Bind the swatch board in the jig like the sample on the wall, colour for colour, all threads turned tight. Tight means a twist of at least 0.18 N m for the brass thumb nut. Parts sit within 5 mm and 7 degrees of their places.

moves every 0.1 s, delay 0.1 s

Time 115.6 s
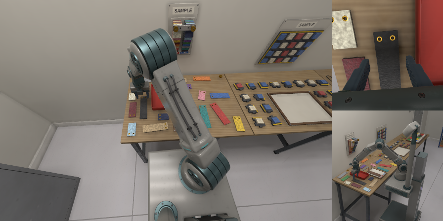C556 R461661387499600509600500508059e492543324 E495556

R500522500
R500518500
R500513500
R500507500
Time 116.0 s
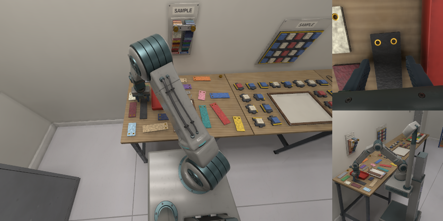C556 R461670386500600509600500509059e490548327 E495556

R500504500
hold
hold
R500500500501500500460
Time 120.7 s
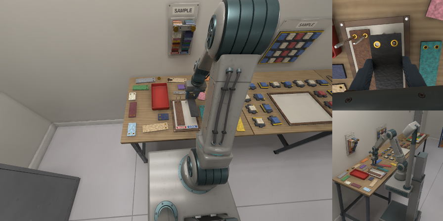C556 R539649375492600502599508506047e534526314 E495556

hold
R501503501
R501507502
R501510502
R501513502
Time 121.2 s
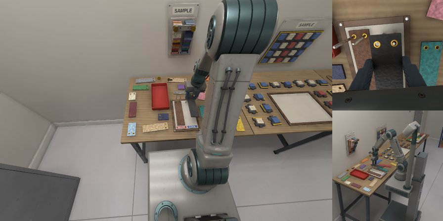C556 R539650375492600501599508507047e534526315 E495556

R501519501
R501524501
R500528501501500499500
R500529501503500497500
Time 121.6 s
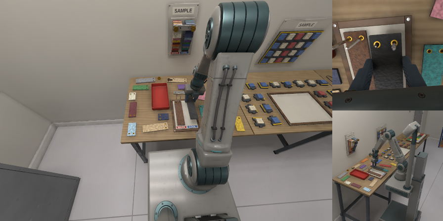C556 R539657375492600501599508507047e535529320 E495556

R500527501505500495500
R500522501505500495500
R500514500504500497500
R500508500502500498512
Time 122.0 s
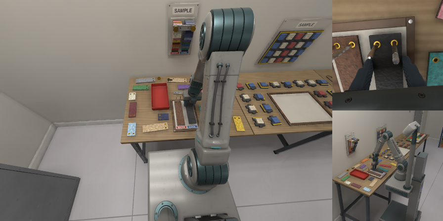C556 R539668375497600507600502507047e533533326 E495556

R500503500501500499500
hold
hold
hold
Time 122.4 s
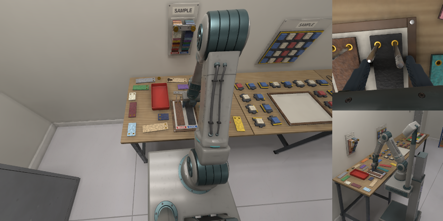C556 R539670375499600510600500507059e532534327 E495556

hold
R500492500
R501484500
R505477499
R511476499500498500500
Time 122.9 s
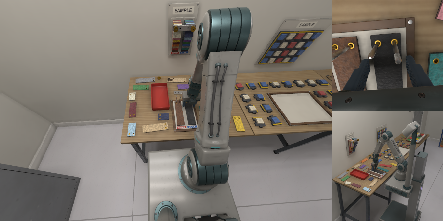C556 R539667375499600510600500507059e532532325 E495556

R524483498500495500500
R537492497500493500500
R548498497500492500500
R554500497500491500500
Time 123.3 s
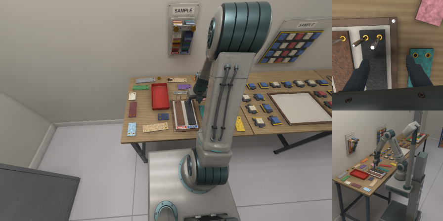C556 R548660374498600509599500513059e538529319 E495556

R557500496500491500500
R557500496500491500500
R552500496500491500500
R545501496500492500500
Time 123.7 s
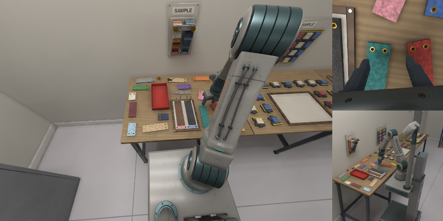C556 R571660372497600509597501526059e552530319 E495556

R533500498500494499500e516504501
R520500498500496499500e508503501
R509500499e503501500
Re501501500
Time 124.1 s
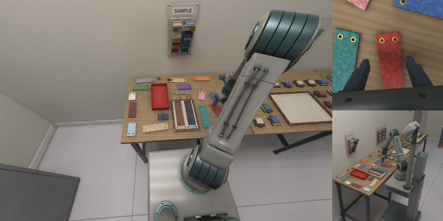C556 R586660371496600509594501535059e560532319 E495556

hold
hold
R500509500
R500518500
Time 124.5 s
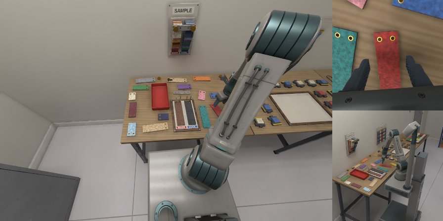C556 R587660371496600509594500535059e560532319 E495556

R500523500
R500522500
R500518500
R500513500
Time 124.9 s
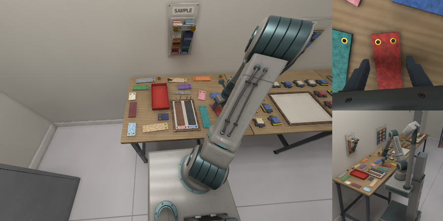C556 R587668371496600509594500535059e563536323 E495556

R500508500
R500504500
hold
hold
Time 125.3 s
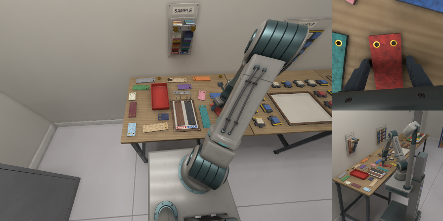C556 R587672371496600509594500535059e565539326 E495556

R500500500500500500460
R500500500500500500460
R500500500500500500460
R500500500500500500490
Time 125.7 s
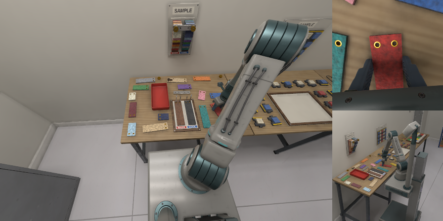C556 R587672371496600509594500535047e565539326 E495556

R500500500500500500490
R500500500500500500490
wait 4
R496496500
R492491500500501500500
R485482500500502500500
R478474501499503501500
R470467501499504501500
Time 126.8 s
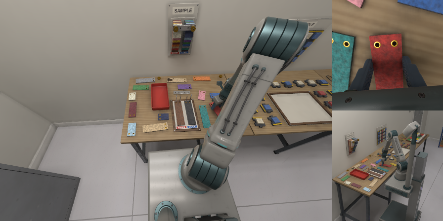C556 R583669371496600509594500534047e561536324 E495556

R464464501498505501500
R460464501498505501500
R458465502498505501500
R458468502498505501500
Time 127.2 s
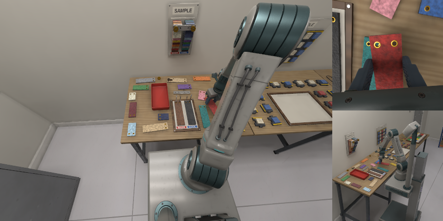C556 R567652372496600507596502527047e546526313 E495556

R458473502498505502500
R458482502498505502500
R458491502498505501500
R458497502498505501500
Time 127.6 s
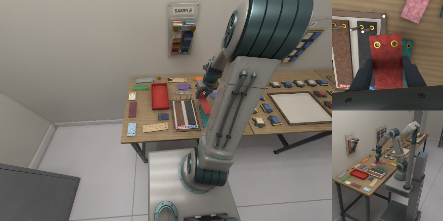C556 R552643373495600505598504520047e540523308 E495556

R458499502499505501500
R459500501499504502500
R461501501498504502500
R467504501498504501500
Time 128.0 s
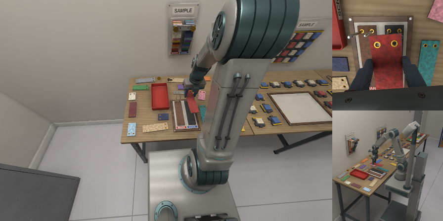C556 R534642373494600504599506513047e534523307 E495556

R474508502498504501500
R482509501
R490508501
R495507500500501500500
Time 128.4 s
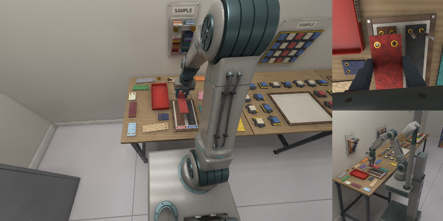C556 R523645374493600501599507508047e530524310 E495556

R499506500
R500505500
R501504500
R500504500
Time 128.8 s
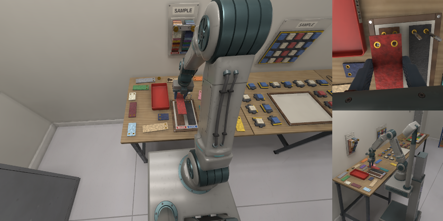C556 R522648374493600501600507507047e529525312 E495556

R500504500
R500503500
hold
hold
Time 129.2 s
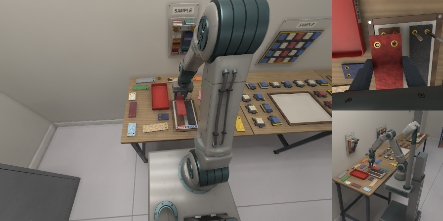C556 R522649374493600501599507507047e529526313 E495556

hold
R501503501
R501507501
R501511502
R501513502
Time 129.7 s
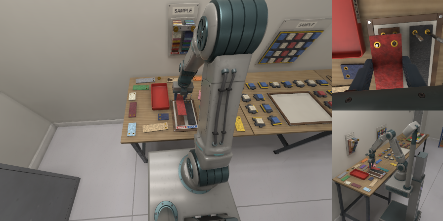C556 R522650374493600501599507507047e529526314 E495556

R501517501
R500521501
R500524501503500498500
R500525501504500497500
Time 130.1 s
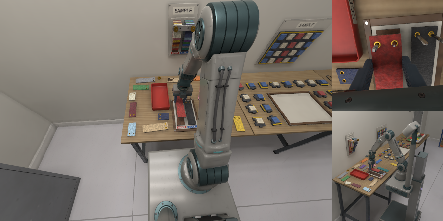C556 R522657374493600501599507507047e529529319 E495556

R500523501505500496500
R500519500505500496500
R500511500504500497500
R500506500502500498512
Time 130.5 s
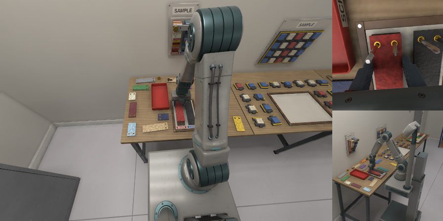C556 R522666374498600508600502508047e525532324 E495556

hold
R500501500
hold
hold
hold
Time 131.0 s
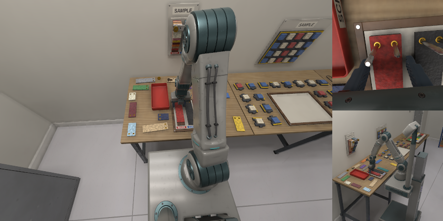C556 R522668374499600510600500508059e524533324 E495556

R500493499
R500486499
R504481499
R509481498
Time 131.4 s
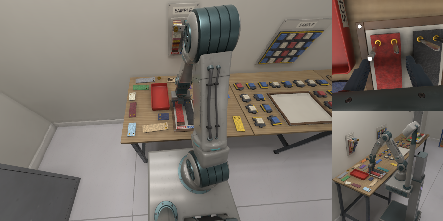C556 R522664374499600510600500508059e524531322 E495556

R520487497500501500500
R531494494
R542499493500501500500
R549500491500501500500
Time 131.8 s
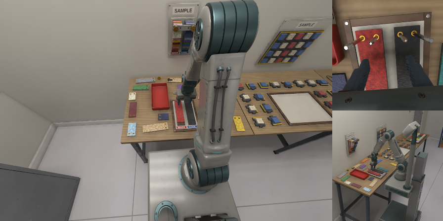C556 R534660371499600510600500507059e531527317 E495556

R552500491500502500500
R552500490
R548500491
R541500492500501500500
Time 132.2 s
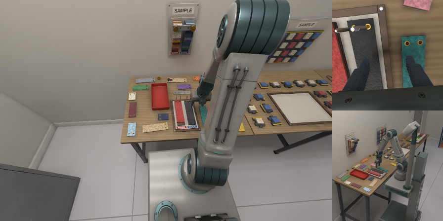C556 R553660368499600510600500505059e540527316 E495556

R529500495
R517500497
R508500499
hold
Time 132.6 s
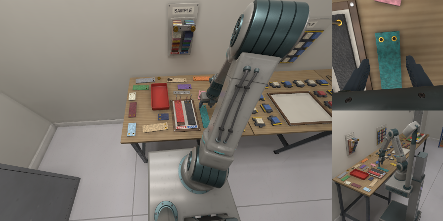C556 R563660366499599510600501504059e547527315 E495556

R500500500
hold
hold
hold
R500509500
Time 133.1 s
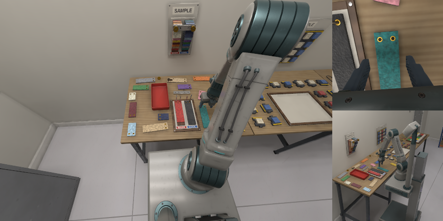C556 R564660366499600510600500504059e547527315 E495556

R500519500
R500524500
R500522500
R500518499
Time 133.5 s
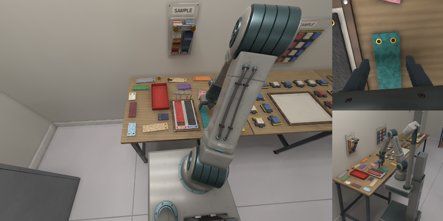C556 R564666366499600510600500504059e549530320 E495556

R500513500
R500508500
R500504500
hold
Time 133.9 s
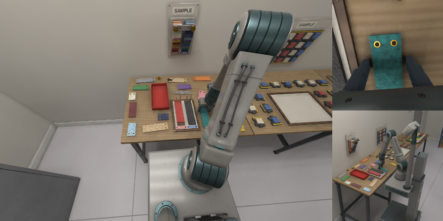C556 R564672366499600510600500504059e552534324 E495556

hold
R500500500500501500460
R500500500500501500460
R500500500500500500460
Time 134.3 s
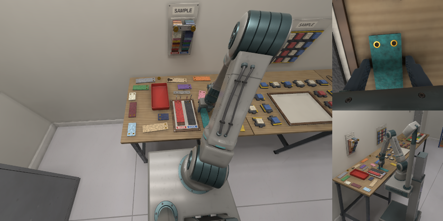C556 R564672366499599510600500504047e552534325 E495556

R499500500500500500490
R500500500500500500490
R500500500500500500490
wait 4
R500495500
R499489500
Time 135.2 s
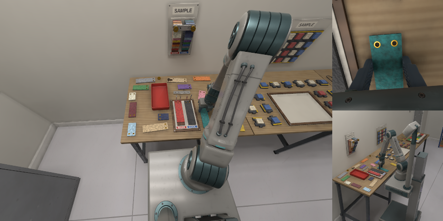C556 R564672366499600510600500503047e551533324 E495556

R498479500
R496470501e484484480
R490463504500500501500e481483475
R482461507
